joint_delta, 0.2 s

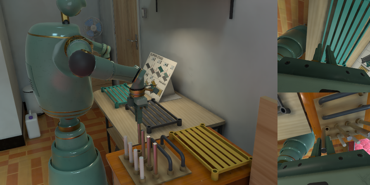R joints 81 110 -101 134 98 -82 55, 230 -454 179, -1 -1 -100, -8 -100 1, 15. L joints 78 67 -94 127 98 -92 -5, 355 281 155, 1 -1 -100, 100 -8 1, 14. Torso joints 345. Base. Camera -236 -1413 714, 41 84 -35, 89 -46 -5

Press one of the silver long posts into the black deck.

R490404542511519453622485 L500501500501500500500500 B500500500
